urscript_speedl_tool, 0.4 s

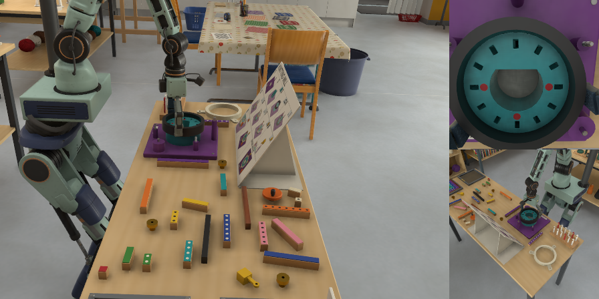R -143 621 1356, -2 100 -1, 26 -1 -97, 137. Base. Camera 686, 2 46 89, 100 -4 0

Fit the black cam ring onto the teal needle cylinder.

speedl(in_tool([0.001, 0.000, 0.084, -0.01, 0.03, 0.00]), a=5)
rq_move(18)
set_base([0.000, 0.000, 0.000])
